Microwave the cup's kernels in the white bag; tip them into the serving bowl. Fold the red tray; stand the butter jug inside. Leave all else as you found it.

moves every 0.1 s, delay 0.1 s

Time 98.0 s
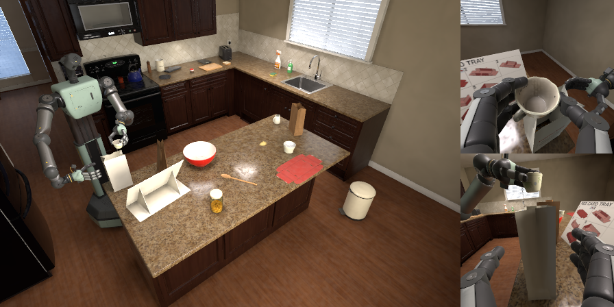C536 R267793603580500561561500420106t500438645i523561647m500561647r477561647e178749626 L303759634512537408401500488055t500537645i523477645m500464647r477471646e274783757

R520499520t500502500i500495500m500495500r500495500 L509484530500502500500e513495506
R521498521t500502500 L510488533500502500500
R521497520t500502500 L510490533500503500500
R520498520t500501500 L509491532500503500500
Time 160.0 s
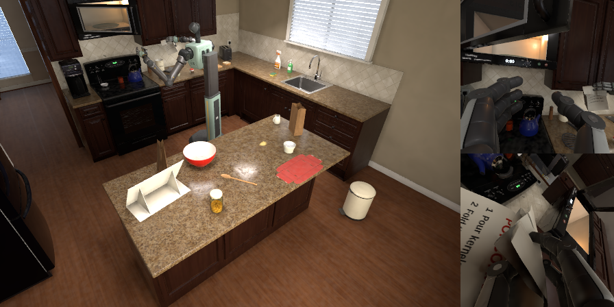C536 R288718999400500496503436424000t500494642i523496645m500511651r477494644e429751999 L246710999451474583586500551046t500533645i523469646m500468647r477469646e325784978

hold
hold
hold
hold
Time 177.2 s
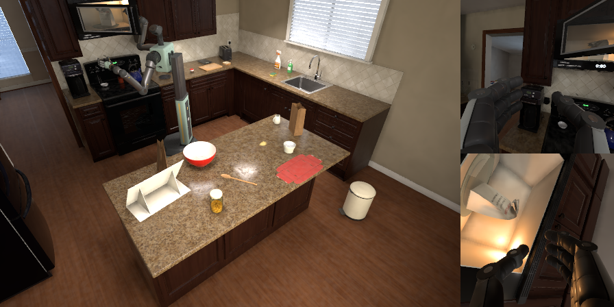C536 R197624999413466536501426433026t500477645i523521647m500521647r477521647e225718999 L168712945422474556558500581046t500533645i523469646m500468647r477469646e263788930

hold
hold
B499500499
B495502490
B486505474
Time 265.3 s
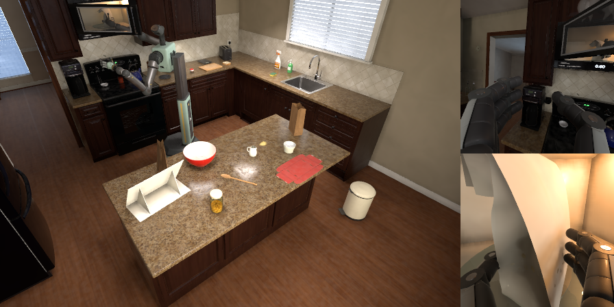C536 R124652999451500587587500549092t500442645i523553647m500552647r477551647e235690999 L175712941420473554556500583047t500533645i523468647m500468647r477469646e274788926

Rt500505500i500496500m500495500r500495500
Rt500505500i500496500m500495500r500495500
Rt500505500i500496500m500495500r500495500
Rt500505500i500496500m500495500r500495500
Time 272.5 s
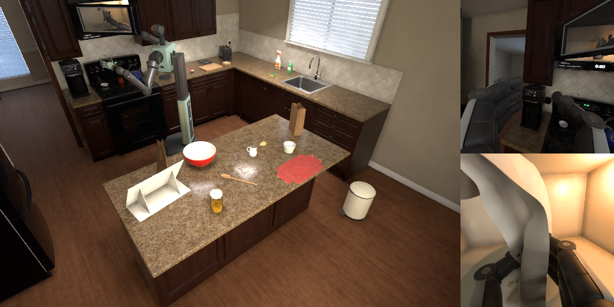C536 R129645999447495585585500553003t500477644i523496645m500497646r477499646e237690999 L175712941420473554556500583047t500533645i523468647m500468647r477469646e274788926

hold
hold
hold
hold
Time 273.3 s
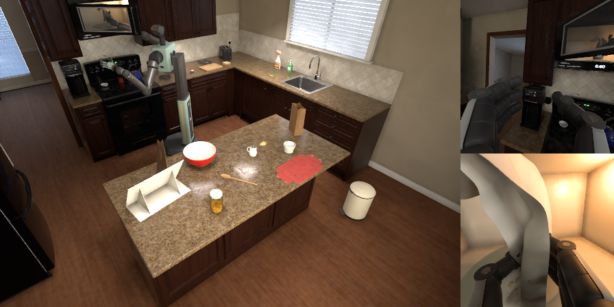C536 R129645999447495585585500553003t500477643i523496645m500497646r477499646e237690999 L175712941420473554556500583047t500533645i523468647m500468647r477469646e274788926

hold
hold
hold
hold
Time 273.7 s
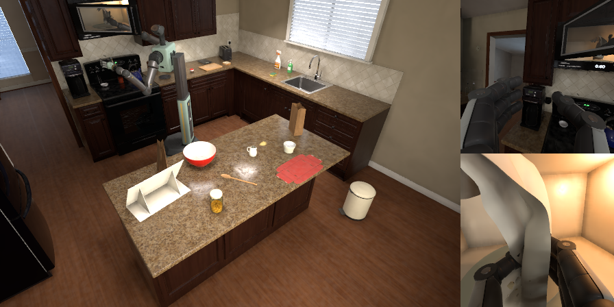C536 R129645999447495585585500553003t500477643i523496645m500497646r477499646e237690999 L175712941420473554556500583047t500533645i523468647m500468647r477469646e274788926

hold
R515499493500495500500e503512518
R528498484501491501500
R537497480502488502500
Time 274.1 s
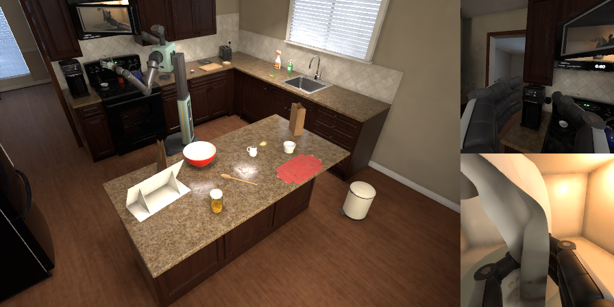C536 R131645999445495583583500555003t500477643i523496645m500497646r477499646e238692999 L175712941420473554556500583047t500533645i523468647m500468647r477469646e274788926

R540496480502488502500r500494497
R539496480501489501500
R537498479501489501500
R536499479501490502500
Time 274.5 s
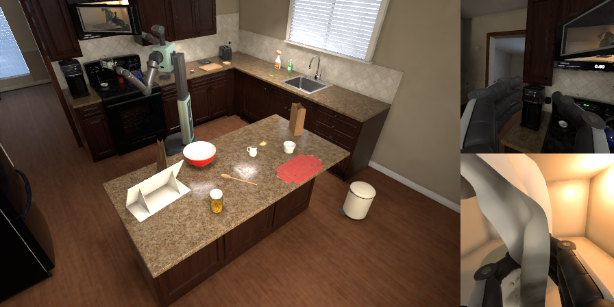C536 R146644999431491572572500569002t500477643i523496645m500497645r477499645e244701999 L175712941420473554556500583047t500533645i523468647m500468647r477469646e274788926

R536499480501491502500
R537499481501491502500
R539499482501492501500
R540499482501492501500
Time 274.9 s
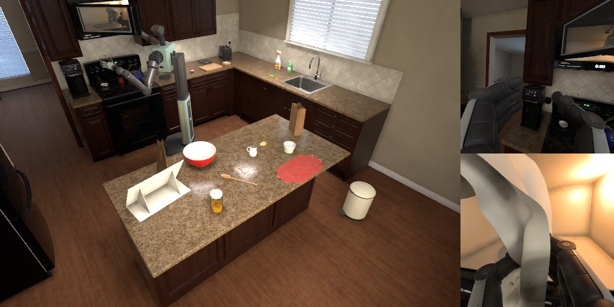C536 R161644999421488561561500579002t500477643i523496645m500497645r477499645e248709999 L175712941420473554556500583047t500533645i523468647m500468647r477469646e274788926

R539498481501492502500
R538499481501493502500
R538499482500493502500
R537499482500492501500
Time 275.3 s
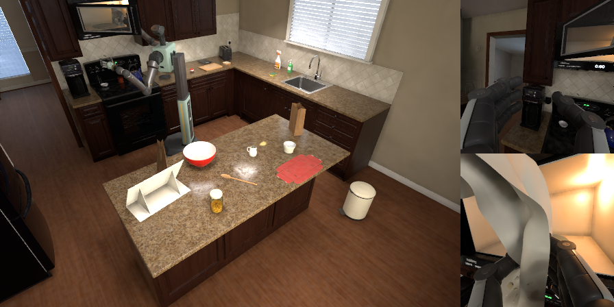C536 R178644999415485551551500586002t500477643i523496645m500497645r477498645e249715999 L175712941420473554556500583047t500533645i523468647m500468647r477469646e274788926

R537499482501492501500
R527499487501495501500
R513499495
hold
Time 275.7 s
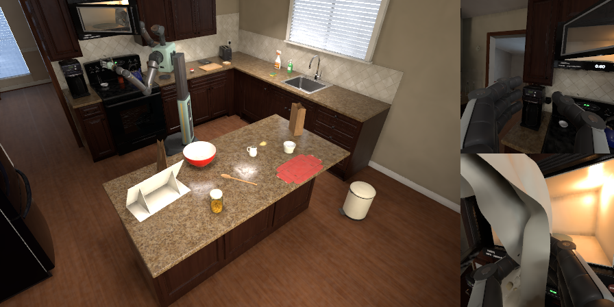C536 R192644999410483541542500591002t500477643i523496645m500497645r477498645e247719999 L175712941420473554556500583047t500533645i523468647m500468647r477469646e274788926

hold
hold
hold
hold
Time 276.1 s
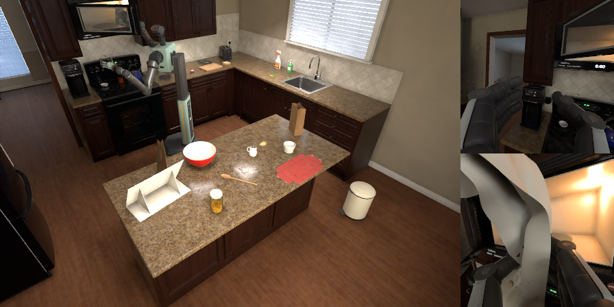C536 R192644999410483541542500591002t500477643i523496645m500497645r477498645e247719999 L175712941420473554556500583047t500533645i523468647m500468647r477469646e274788926

R503498500
hold
hold
hold
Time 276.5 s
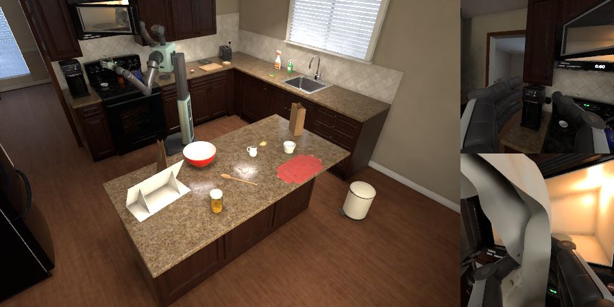C536 R192644999410483541542500591002t500477643i523496645m500497645r477498645e247718999 L175712941420473554556500583047t500533645i523468647m500468647r477469646e274788926

hold
B498501494
R502499501 B493504480
B486508463
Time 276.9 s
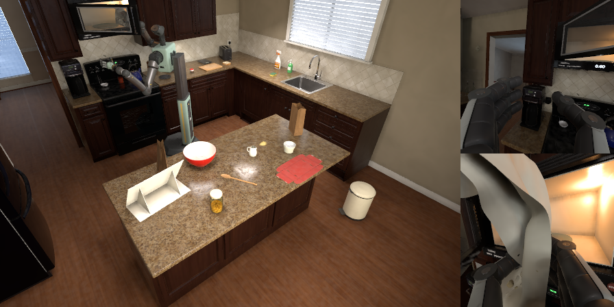C536 R192644999411483542542500591002t500477643i523496645m500497645r477498645e248719999 L174712942420473554556500583047t500533645i523468647m500468647r477469646e274788926

B481511449
B478512440
B477513436
B477513439
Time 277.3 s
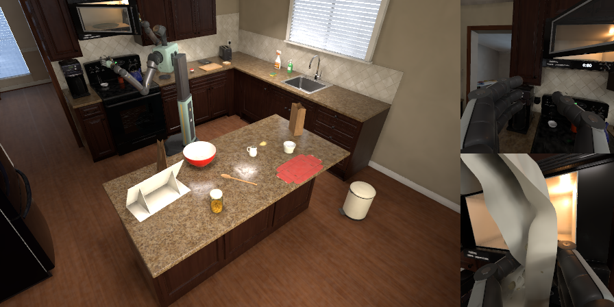C536 R212644999418483554555500584002t500477643i523496645m500497645r477498645e272718999 L170712958429473565568500574047t500533645i523468647m500468647r477469646e266788929

B480511446
B486508460
B492505476
hold
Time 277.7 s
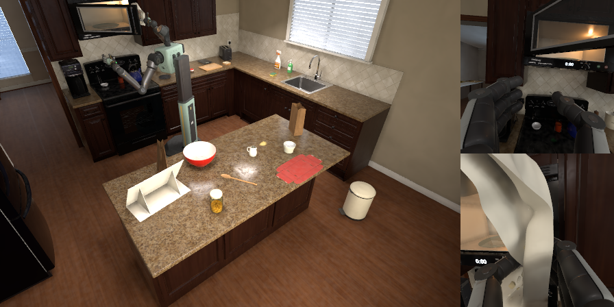C536 R237643999427483567568500574002t500478643i523496645m500497646r477499645e299719999 L169712977441473576579500562047t500533645i523468647m500468647r477469646e258788933

hold
hold
hold
hold
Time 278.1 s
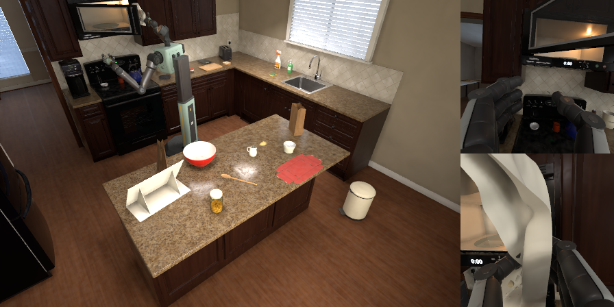C536 R236644999428483568569500573002t500478643i523496645m500497646r477498645e301719999 L167712980442474577580500561047t500533645i523468647m500468647r477469646e257788934

R505498499
R503499500
Re504496504
Re511488506
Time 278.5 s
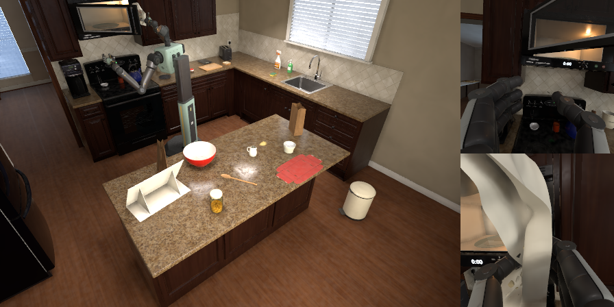C536 R238644999428483568569500573002t500478643i523496645m500497646r477498645e301718999 L169712979442473577580500561047t500533645i523468647m500468647r477469646e257788934

Re512484507
Re511483506
Re512481505
Re511481504
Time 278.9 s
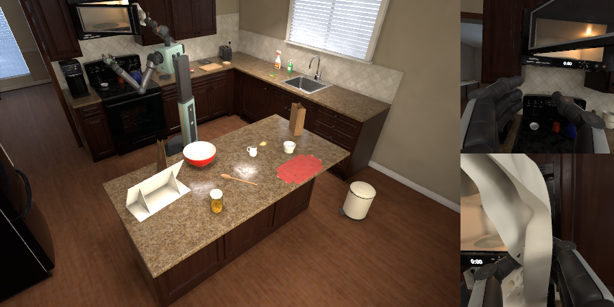C536 R237644999428483568569500573002t500478643i523496645m500497646r477498645e306712999 L168712980442473577580500560047t500533645i523468647m500468647r477469646e257788934

R502501500e510484503 L502498501t500499500i500501500m500501500r500501500
R501517506500496500500e510513506 L500491509501502500500t500495500i500505500m500505500r500504500
R501537514500490500500e509548509 L498480520501505501500t500494499i500503500m500503500r500502500
R501548519500489500500e508567505 L498476526501507501500t500499500i500501500m500501500r500500501
